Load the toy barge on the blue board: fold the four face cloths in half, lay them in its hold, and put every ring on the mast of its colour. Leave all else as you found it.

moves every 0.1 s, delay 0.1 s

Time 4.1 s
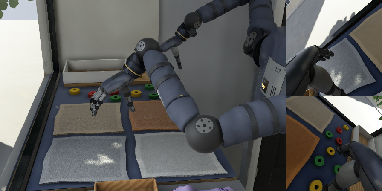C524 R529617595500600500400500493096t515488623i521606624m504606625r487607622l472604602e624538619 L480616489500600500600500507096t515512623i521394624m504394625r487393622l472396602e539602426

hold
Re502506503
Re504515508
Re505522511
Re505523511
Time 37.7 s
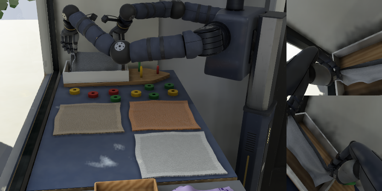C524 R470612643498600499454500589000t510536624i521549625m502551626r487547621l472549609e544568674 L422612639501600500534500406000t518460625i522445627m504450625r488453622l472451609e482593567

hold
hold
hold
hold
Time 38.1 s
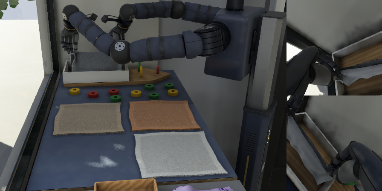C524 R470612644498600499454500589000t510536624i521549625m502551626r487547621l472549609e544568674 L422612639501600500534500406000t518460625i522445627m504450625r488453622l472451609e482593567

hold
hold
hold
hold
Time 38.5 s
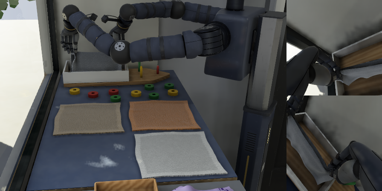C524 R470612644498600499454500589000t510536624i521549625m502551626r487547621l472549609e544568674 L422612639501600500534500406000t518460625i522445627m504450625r488453622l472451609e482593567

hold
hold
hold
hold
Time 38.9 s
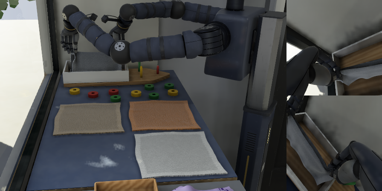C524 R470612644498600499454500589000t510536624i521549625m502551626r487547621l472549609e544568674 L422612639501600500534500406000t518460625i522445627m504450625r488453622l472451609e483593567

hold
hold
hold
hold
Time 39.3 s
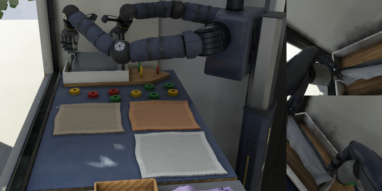C524 R470612644498600499454500589000t510536624i521549625m502551626r487547621l472549609e544568674 L422612639501600500534500406000t518460625i522445627m504450625r488453622l472451609e483593567

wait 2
R501500497 L501500497
R502501493 L502501493
R503502490 L502502489
R503503488 L502503487
R503504487 L503504487
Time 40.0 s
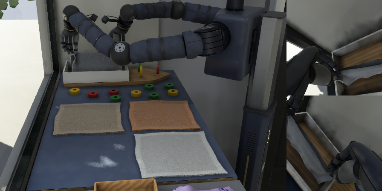C524 R470613642498600499454500589000t510536624i521549625m502551626r487547621l472549609e544569673 L422612637501600500534500406000t518460625i522445627m504450625r488453622l472451609e483594565

R503504487500499500500 L503504487
R503505490 L503505490
R503506493 L502506492500499500500
R502506497 L501506497
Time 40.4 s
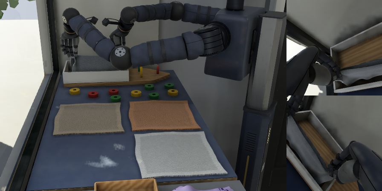C524 R471614636498600499453500588000t510536624i521549625m502551626r487547621l472549609e543570670 L423614631501600500534500406000t518460625i522445627m504450625r488453622l472451609e483596559

R500506501 L500506501
R499506507 L499506507
R499506512 L498507511
R499507514 L498507514
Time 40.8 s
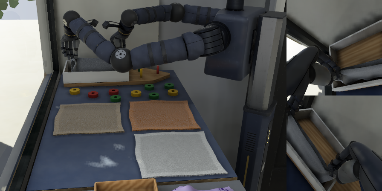C524 R471617636498600499453500588000t510536624i521549625m502551626r487547621l472549609e543572670 L423617631501600501534500406000t518460625i522445627m504450625r488453622l472451609e483598559

R499508514 L498507515
R499508513 L499507513500500500500
R499508511 L499507512
R499508511 L499508510
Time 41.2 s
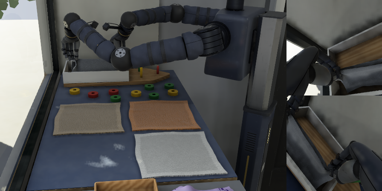C524 R471620641498600499453500588000t510536624i521549625m502551626r487547621l472549609e544573675 L423620636502600500534500406000t518460625i522445627m504450625r488453622l472451609e483598564

R499508511 L500509511
R500509511 L500510511
R500509511 L500509511
R499509510 L500509510
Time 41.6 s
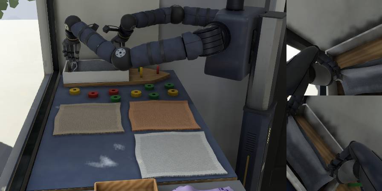C524 R471624647498600499453500588000t510536624i521549625m502551626r487547621l472549609e544576678 L423624641502600501534500406000t518460625i522445627m504450625r488453622l472451609e484599567

R499509509 L500509508
R500508507e502500506 L500508507
R500506506 L501506506
R500504504 L501505505
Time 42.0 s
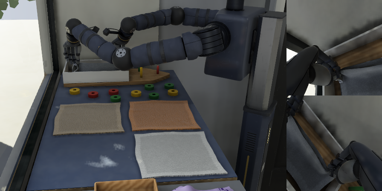C524 R470628650498600499453500588000t510536624i521549625m502551626r487547621l472549609e545577681 L423628645502600500534500406000t518460625i522445627m504450625r488453622l472451609e484600570

R500504503 L501503503
L500502502
hold
hold
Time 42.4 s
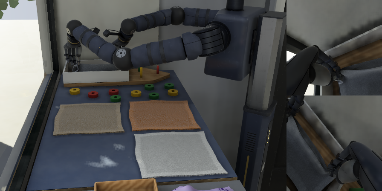C524 R470630652498600499453500588000t510536624i521549625m502551626r487547621l472549609e545578682 L423630647502600501534500406000t518460625i522445627m504450625r488453622l472451609e485601572

hold
Re499508500
Re499519499
Re500529498
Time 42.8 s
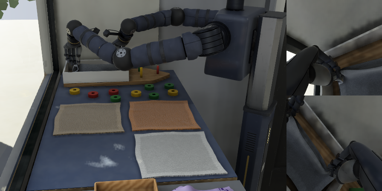C524 R470630652498600499453500588000t510536624i521549625m502551626r487547621l472549609e545579682 L423630647501600501534500406000t518460625i522445627m504450625r488453622l472451609e485601572

Re501532496
Re501529494
Re502530491
Re503530489
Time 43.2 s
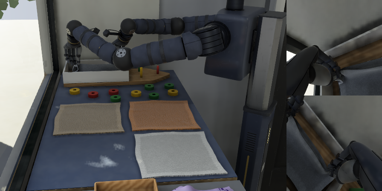C524 R470630652498600499453500588000t510536624i521549625m502551626r487547621l472549609e546591681 L423630647502600501534500406000t518460625i522445627m504450625r488453622l472451609e485601572

Re503527487
Re503521488
hold
hold
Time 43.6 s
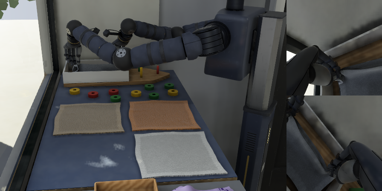C524 R470630652499600499453501588000t510536624i521549625m502551626r487547621l472549609e547602676 L423630647502600501534500406000t518460625i522445627m504450625r488453622l472451609e485601572

hold
R500502503 L501502502
R499506505 L501506505
R499510508e501498509 L500510508
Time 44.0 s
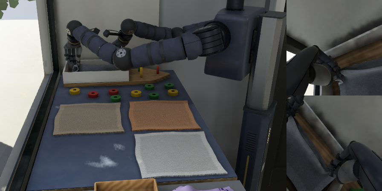C524 R470630652498600499453500588000t510536624i521549625m502551626r487547621l472549609e547603675 L423630647501600501534500406000t518460625i522445627m504450625r488453622l472451609e485601572

R499512510e501495513 L500512510
R499512511e501494513 L500512510
R499512510e501495511 L500512510
R499511509e501494511 L500512510
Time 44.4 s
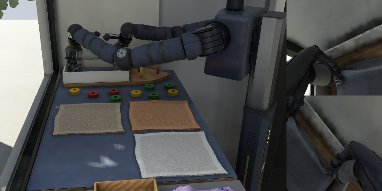C524 R470635656498600499453500588000t510536624i521549625m502551626r487547621l472549609e548602680 L423635651502600501534500406000t518460625i522445627m504450625r488453622l472451609e485602575

R499511509e502496510 L500512509
R499510508e501495508 L500510509
R500508507e501496507 L500507506
L500504503
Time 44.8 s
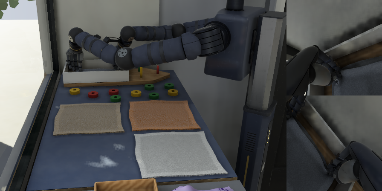C524 R469640660498600499453500588000t510536624i521549625m502551626r487547621l472549609e548599684 L423640655502600500534500406000t518460625i522445627m504450625r488453622l472451609e486603579

Rt508530488i498484493
R500501500t508531487i498483492
Rt508530488i498484493
Rt507525491i498486494m502491496
R500500500t506518494i499494497m502497497r500505501l499505501 L501499500t500479490i498514494m500502497r499495500l499495501
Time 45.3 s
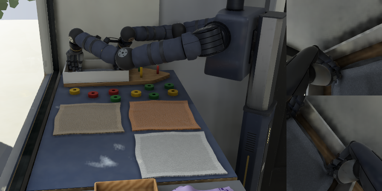C524 R469640661498600499453500588000t510536624i521549625m502552626r487547621l473549609e549599685 L423641655501600501534500406000t518460625i522445627m504450625r488453622l472451609e487603580

R500499500t505503498i499507500m501508499r500510501l498512501e499495501 Lt498497497i499499498m500492499r500488500l499488501
R500498499t504493500i499518502m501510500r499521502l499518501e499491502 L500498500t497511500i499489500m500490500r500485500l500482501
R500497500t504490500i499517499m500510499r500516500l500512500e499492502 L499497500t497514500i499487500m500487501r500485500l500487500
Rt503489501i499513499m500510499r500514500l501506499e499491503 L500497501t498514501i500491499m500488501r500492500l501494499
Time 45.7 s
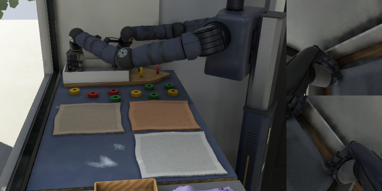C524 R469640660498600499453500588007t513535624i522556626m504558626r488556622l471561610e548597685 L423640655502600501534500406005t517462624i521440626m504443624r487442622l471439610e487603579

R499498504t500496500i499504499m500506499r501507499l501503499 L500498501t499505500i500498499m500494500r500495500l501497499
Rm500505500r500508499 Lm500499500
R499499505t499501500m500504501l500502500 Lt500499500i500502500
Rt500501500
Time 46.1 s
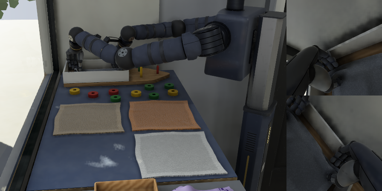C524 R469639659498600499453500588025t515526624i521567625m504566625r488566621l473568609e548595685 L423639655501600501534500406026t515474624i521433625m504433625r487433622l473432609e486602579

Rr499505501
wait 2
Rr499504502 L500501503
hold
Rm500499500
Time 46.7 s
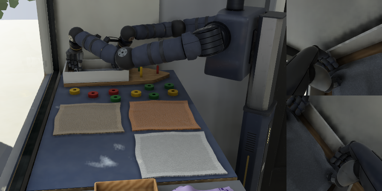C524 R469639659498600499453500588025t515527624i521567625m504568625r488568621l472569609e548595685 L423639655502600501534500406024t515473624i521434625m504434625r487433622l473431609e486602580

hold
hold
R500496504r498503500e500494503 L500496501
R500491504e499487504 L500491501
R500484503e498483503 L501484500
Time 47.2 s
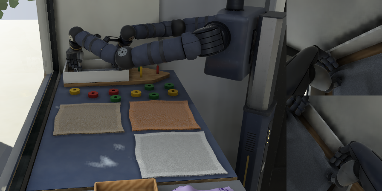C524 R469638660498600499453500588025t515527624i521567625m504567625r487568622l472569609e548594686 L423638655501600501534500406024t515473624i521434625m504434625r487433622l473431609e486602580

R501480501500500500500e498478503 L501480499
R501478498r500501501e497476500 L501478497
R501480495r501498500e498476499 L501480495
R501481492500501500500r501497500e498478496 L501482492500501500500
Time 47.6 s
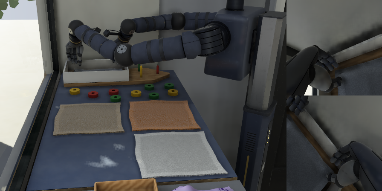C524 R470630660498600499453500588025t515527624i521567625m504567625r486570622l472569609e547585687 L423630655501600500534500406024t515473624i521434625m504434625r487433622l473431609e485599579

R501482490e498484492 L501483490
R501482487500501500500e497488490 L502482487500501500500
R502484484500501500500e497486488 L503484484500501500500
R503485482500502500500e497484486 L503486482500502499500
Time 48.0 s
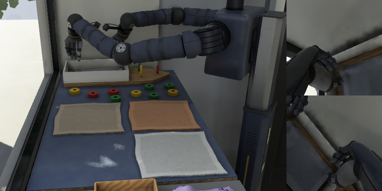C524 R470623655498600499454500589025t515527624i521567625m504567625r487568622l472569609e546578684 L424623650501600500533500406024t515473624i521434625m504434625r487433622l473431609e484597575

R503486480e498485486 L502486481
R502489484 L502488484500501500500
R502493488 L502494488
L502498495
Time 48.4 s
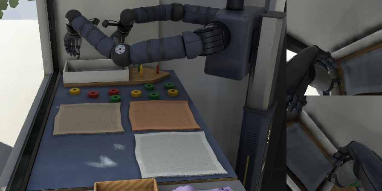C524 R471618647498600500456500590025t515527624i521567625m504567625r487568622l472569609e545572678 L424618643501600501531500405024t515473624i521434625m504434625r487433622l473431609e483596569

R501499499 L500499498
hold
hold
R500500500
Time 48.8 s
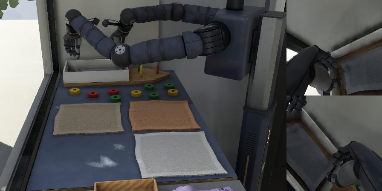C524 R471617647498600500456500590025t515527624i521567625m504567625r487568622l472569609e544572677 L424617642502600500531500405024t515473624i521434625m504434625r487433622l473431609e483596568

hold
L501499500
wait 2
L500500499
hold
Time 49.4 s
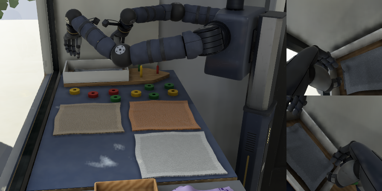C524 R471617647498600500455500590025t515527624i521567625m504567625r487568622l472569609e544572677 L425617642502600500531500405024t515473624i521434625m504434625r487433622l473431609e483596568

hold
B500500503
B500500512
B500500526
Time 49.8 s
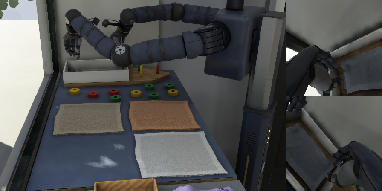C524 R471617646498600499455500589025t515527624i521567625m504567625r487568622l472569609e544572677 L424617640502600500532500405024t515473624i521434625m504434625r487433622l473431609e483596567

R500500498 L500499498 B500500539
L500500496 B500500551
R500500497 B500500561
R500500498 L500500498 B500500569
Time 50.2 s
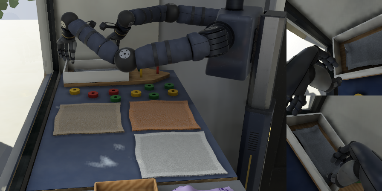C524 R467617632498600499446500584025t515527624i521567625m504567625r487568622l472569609e537572670 L421617622501600500541500409024t515473624i521434625m504434625r487433622l473431609e487596554

B500500573
B500500576
L501499500 B500500577
B499500575
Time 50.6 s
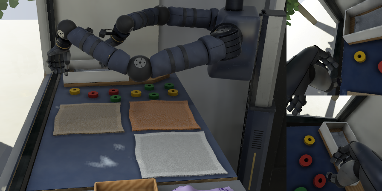C524 R463617596499600499428500569025t515527624i521567625m504567625r487568622l472569609e524572652 L422617575501600501562500421024t515473624i521434625m504434625r487433622l473431609e500596529

R501499500 B499500570
B500500563
B500500554
L499500502 B500500543
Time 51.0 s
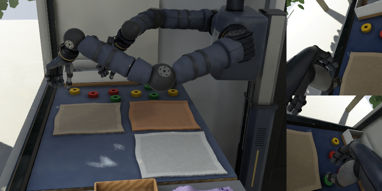C524 R467617570499600499416500555025t515527624i521567625m504567625r487568622l472569609e515572634 L430617542501600501575500434024t515473624i521434625m504434625r487433622l473431609e517596508

R499500502 B500500531
B500500517
L500500503
R499500503 L499499504
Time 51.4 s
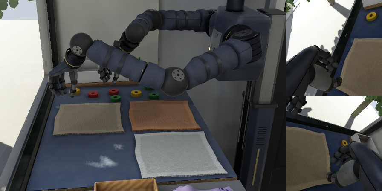C524 R470617556499600499411499546025t515527624i521567625m504567625r487568622l472569609e512572624 L436617524501600502581500442024t515473624i521434625m504434625r487433622l473431609e527596500

hold
R500500501
hold
hold
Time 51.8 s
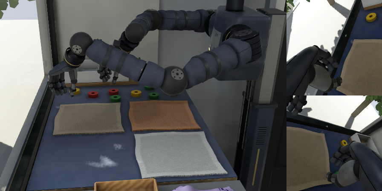C524 R470617557499600499411500546025t515527624i521567625m504567625r487568622l472569609e512572625 L436617526501600501581500441024t515473624i521434625m504434625r487433622l473431609e527596500

hold
hold
R499501502500499500500t500492500i500508500m500508500r500508500l500509500 L501501500500499500500t500507500i500492500m500492500r500493500l500492500
R498502502500497500500t500487500i500512500m500512500r501510500l500512500 L502502498500498500500t500512500i500487500m500487500r500490500l500487500
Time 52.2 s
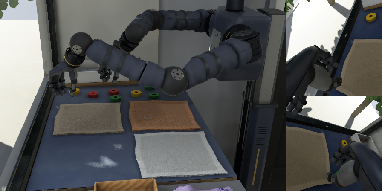C524 R470617557499600499411500546025t515527624i521567625m504567625r487568622l472569609e512572625 L436617526501600501581500442025t515473624i521434625m504433625r487432622l473431609e526596500

R496503503500495500500r500510499l500510500 L503503496500497500500r500490500
R495504504500493500500m500505500l500505500 L504504496500496500500r500494500
R493506506500491500500r500503500 L506506495500494500500
R492507507500490500500 L507507495500493500500
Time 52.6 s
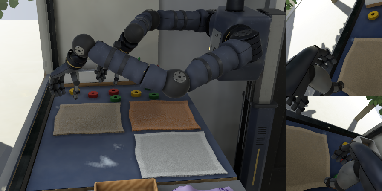C524 R468619558499600499408500539049t515515624i521579625m504579625r487579621l472581609e511573628 L437619524501600501584500446048t515485624i521421625m504421625r487421622l473419609e528598499

R491507507500490500500 L507507495500493500500
R491507506500489500500 L508508495500493500500
R490508506500489500500 L508508495500493500500
R490508506499489500500 L508508495500493500500
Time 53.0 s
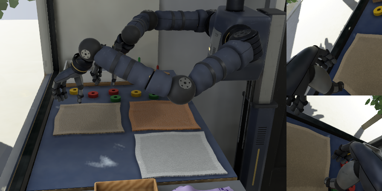C524 R465622561499600499403500524050t515514624i521579625m504579625r488580622l472582609e508574634 L440622522501600501589500455049t515485624i521421625m504421625r487421622l473419609e532601494

R490507505499489500500 L508507496500493500500
R489507505500489500500 L509508497500493500500
R489508504500489500500 L509508497500493500500
R489508504500490500500 L509508497500493500500
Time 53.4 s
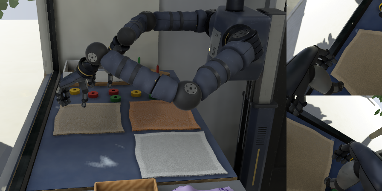C524 R460625563500600499400500508050t515514624i521579625m504579625r488580622l472582609e507577640 L444625520500600501593500465049t515485624i521421625m504421625r487421622l473419609e537605491

R489507503500490500500 L509508498500493500500
R489507503500489500500e498503508 L509507499500493500500
R489507502499489500500e498503509 L509507498500493499500
R489508502499489500500e498503508 L509507499500493500500
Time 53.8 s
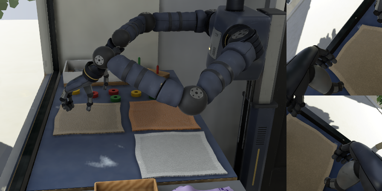C524 R455629565500600499400500492050t515514624i521579625m504579625r488580622l472582609e506579644 L447628519500600501597500475049t515485624i521421625m504421625r487421622l473419609e541607488

R489508501500489500500e499504505 L510509500500493500500
R489507500500490500500e500507504 L509508501500493500500
R491506500500491500500e500506504 L508507500500494500500
R492505501499493500500 L507505500500496500500
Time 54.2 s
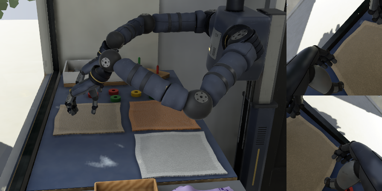C524 R451632565501600499403500476050t515514624i521579625m504579625r488580622l472582609e506581647 L451632519500600502599500485049t515485624i521421625m504421625r487421622l473419609e545610485

R494503500499495500500 L505504501500497499500
R496502500500496501500 L503502501500497499500
hold
R500501500500499500500
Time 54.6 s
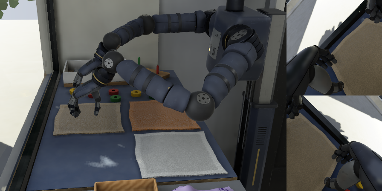C524 R448633565500600499405500469050t515514624i521579625m504579625r488580622l472582609e506582647 L453633519500600502599500490049t515485624i521421625m504421625r487421622l473419609e546611485

hold
hold
R500507500 L501507501
R500515501 L501515501
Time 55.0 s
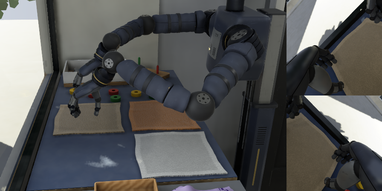C524 R448633565501600498405500469050t515514624i521579625m504579625r488580622l472582609e506582647 L453633519501600502599500490049t515485624i521421625m504421625r487421622l473419609e546611485

R500520501 L500520501
R500520501 L500521501
R501520501 L501520501
R501518501 L501518500
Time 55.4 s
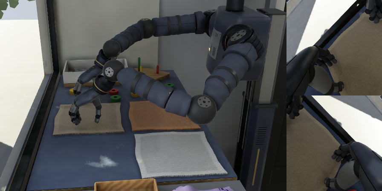C524 R448642565501600498405500469050t515514624i521579625m504579625r488580622l472582609e506587647 L453642519501600502599499490049t515485624i521421625m504421625r487421622l473419609e548614485

R501513501 L500512500
R500508500 L500508500
R500505500 L500505500
R500505500 L500505500
